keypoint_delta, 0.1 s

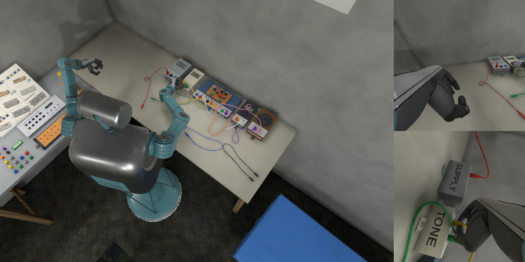R -138 1457 1095, 81 49 33, -28 -17 95, 0, tips 13 38 106, 18 57 109, 7 45 62. L -660 1265 1058, 48 87 -12, -25 0 -97, 9, tips 17 -30 106, 18 -65 108, 6 -43 74. Base. Camera 1527, -3 90 44, 100 3 0

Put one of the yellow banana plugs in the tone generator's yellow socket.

R501511498499503498499503498t509527480i507472477m500500500 L501500501499500500499501500t499500500i500500500m500500500 B500500500
